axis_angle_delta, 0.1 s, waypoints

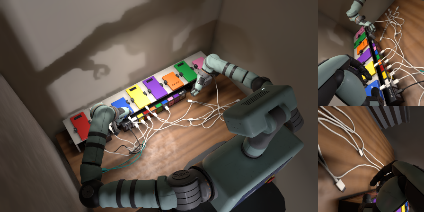R 509 -218 884, 34 29 -89, -66 76 0, 10, tips 14 23 91, 14 55 92, 5 37 63. L 473 228 1043, 9 2 -100, -26 97 0, 9, tips 15 -24 90, 14 -55 92, 5 -36 62. Base. Camera -86 446 2074, 44 -32 -84, -56 -83 2

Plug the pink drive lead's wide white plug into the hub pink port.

right position: 0.0 1.0 -0.9; rotation: 0.19 -0.18 0.96 5.2; gripper: 1.1; thumb: 0.0 0.0 0.0; index: 0.0 0.1 0.0; middle: 0.0 0.0 0.0
left position: 0.0 0.0 0.0; rotation: 0.59 0.44 -0.68 0.3; gripper: 1.0; thumb: 0.0 0.0 0.0; index: 0.0 0.0 0.0; middle: 0.0 0.0 0.0
base: 0.0 0.0 0.0
